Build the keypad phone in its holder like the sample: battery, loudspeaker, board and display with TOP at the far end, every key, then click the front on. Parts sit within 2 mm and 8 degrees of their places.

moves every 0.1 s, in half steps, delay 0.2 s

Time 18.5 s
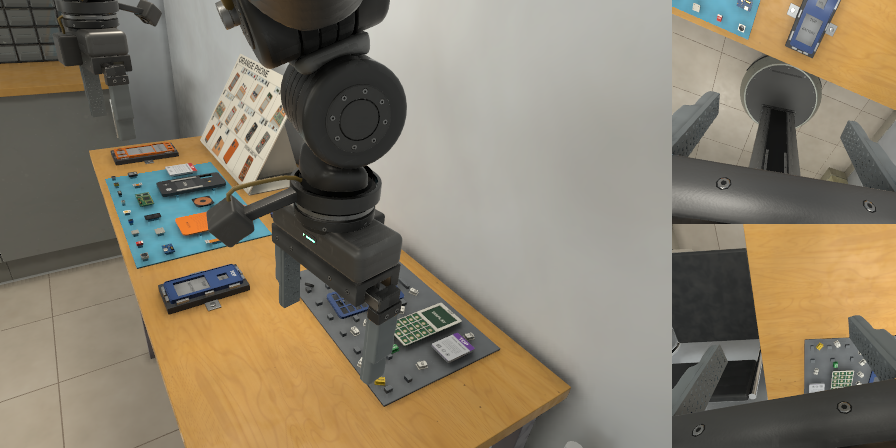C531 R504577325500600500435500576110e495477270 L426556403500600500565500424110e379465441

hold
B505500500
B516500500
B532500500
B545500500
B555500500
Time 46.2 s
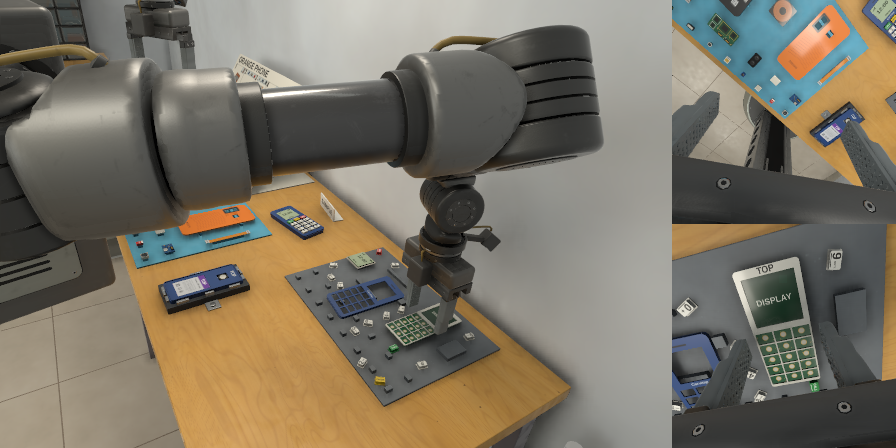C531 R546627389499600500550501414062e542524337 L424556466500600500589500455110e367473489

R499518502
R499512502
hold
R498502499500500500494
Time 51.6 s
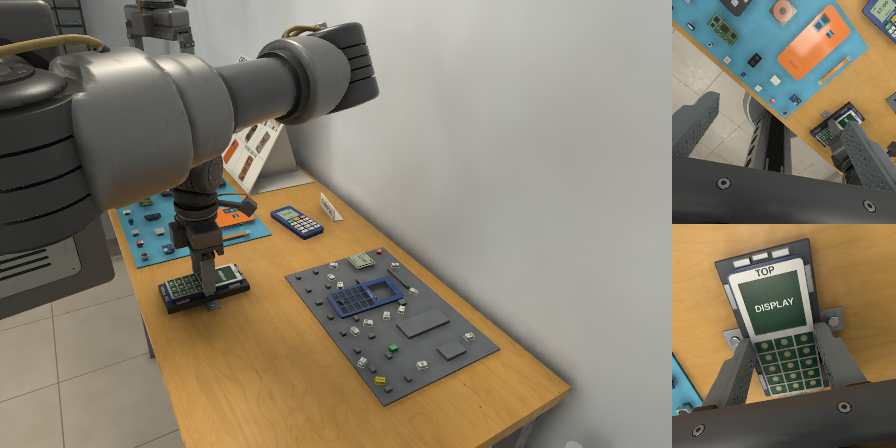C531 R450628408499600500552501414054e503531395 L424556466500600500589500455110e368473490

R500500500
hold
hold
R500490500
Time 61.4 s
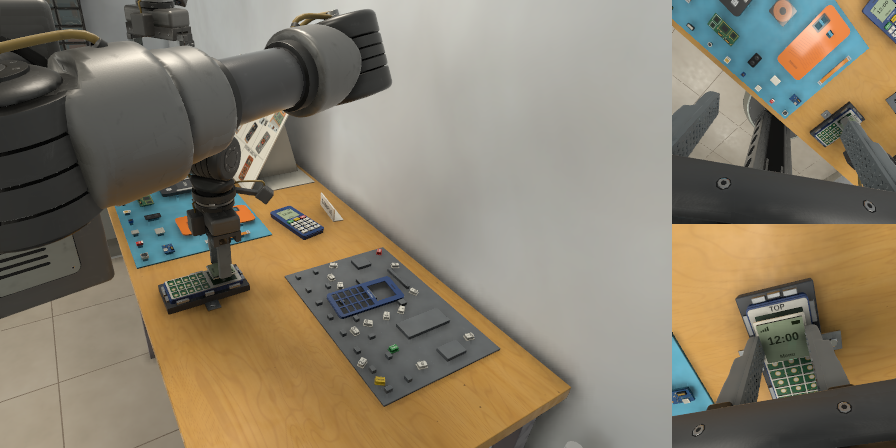C531 R457625413500600500551500414038e507527392 L424556466500600500589500455110e368473490

R500500500
hold
hold
R498502499504500506500
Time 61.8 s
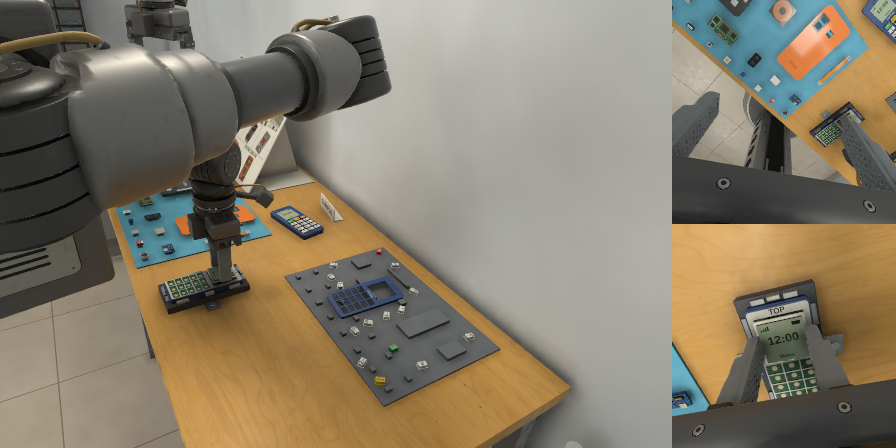C531 R457626413500600500551500414038e506529392 L424556466500600500589500455110e368473490

R497504501506500510500
R498506499
R500504500
R500504500
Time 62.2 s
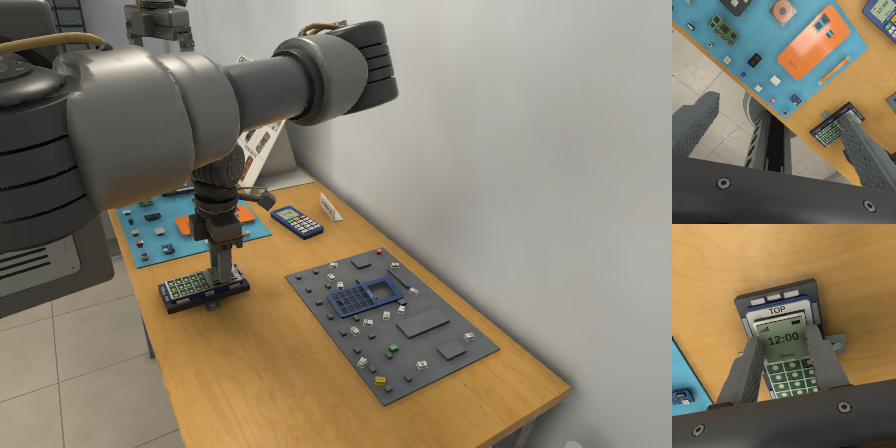C531 R456627413496600502551504414038e509530390 L424556466500600500589500455110e368473490

hold
R501500498
R504500497
R505500498499500497500
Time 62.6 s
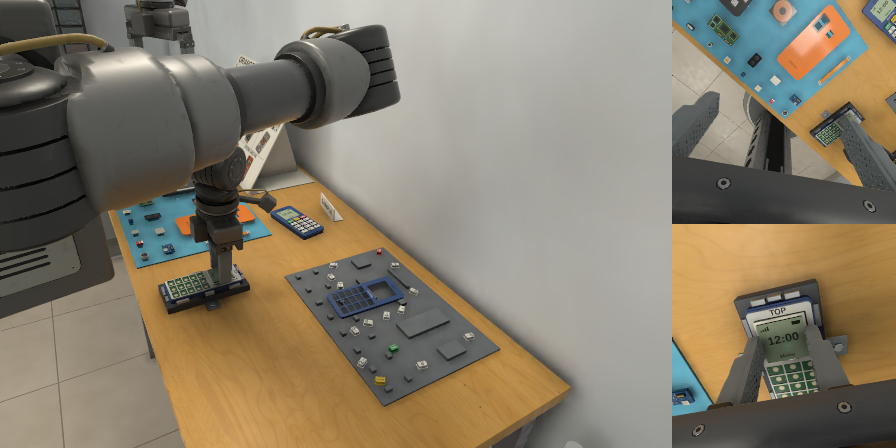C531 R456627413496600502551504414038e510531390 L424556466500600500589500455110e368473490

R503502499498500495500
R500502500497500492500
R500502500497500492500
hold
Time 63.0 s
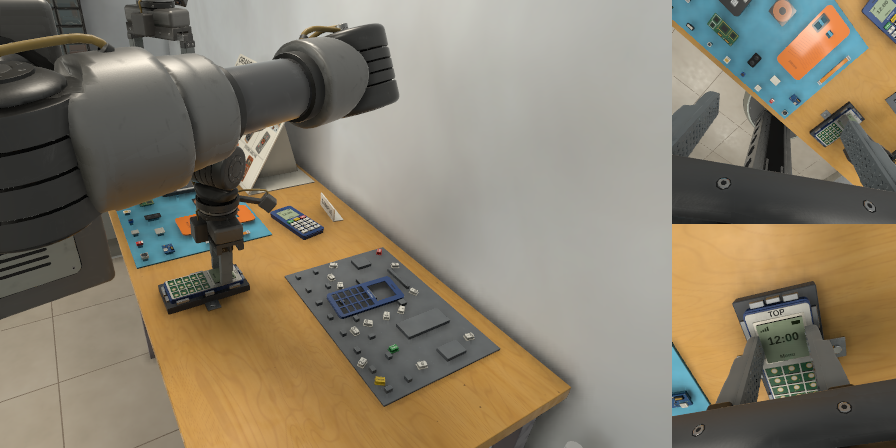C531 R457627413498600502551503414038e509531390 L424556466500600500589500455110e368473490

R498500499501500498510
R498500499501500498505
hold
R500500500
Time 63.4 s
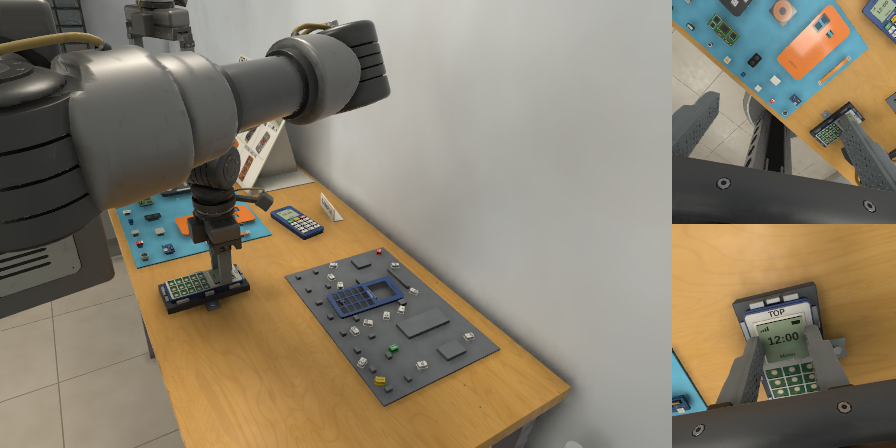C531 R457628413501600501551501414038e506530392 L424556466500600500589500455110e368473490

hold
hold
hold
R500486500
R503472499500500500494
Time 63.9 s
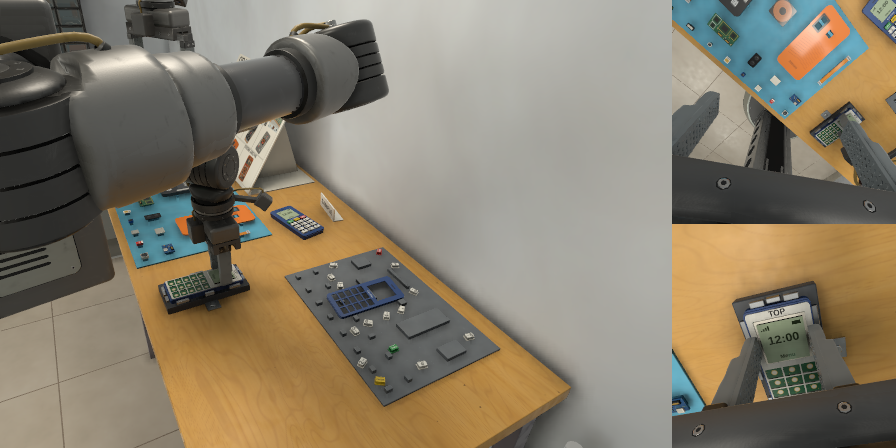C531 R457628413501600501551500414043e506530393 L424556466500600500589500455110e368473490

R515466492
R534472481
R557482471499500502500
R578490461499500502494
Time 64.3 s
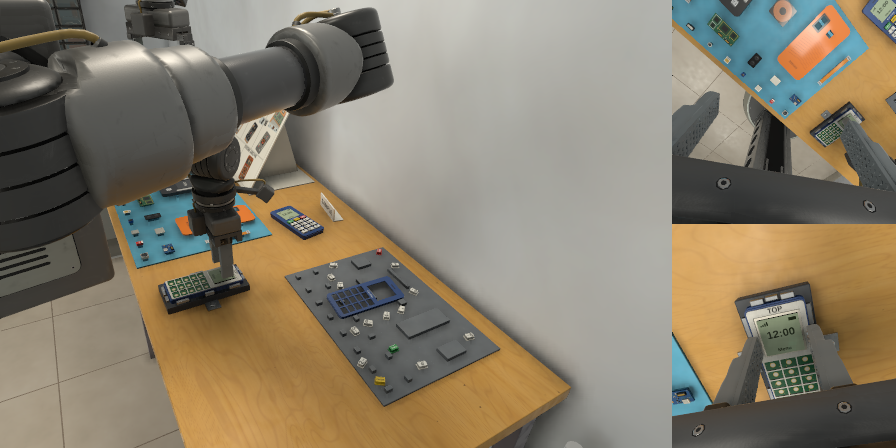C531 R458623412502600501551500414037e507527392 L424556466500600500589500455110e368473490

R601494451
R618492441500500500494e588478397
R626492438
R627494436500500500494
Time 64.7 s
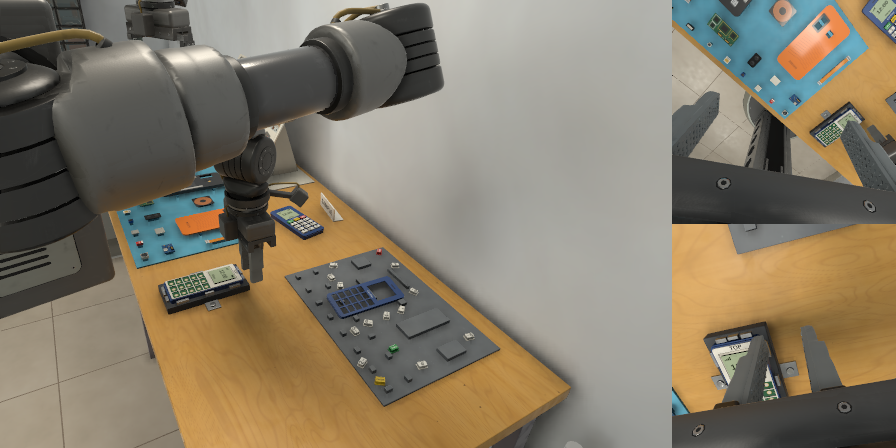C531 R475621404501600501551501414025e520524380 L424556466500600500589500455110e368473490

R627498436
R627502436497500501496
R628506437e545496377
R623510439e532498388
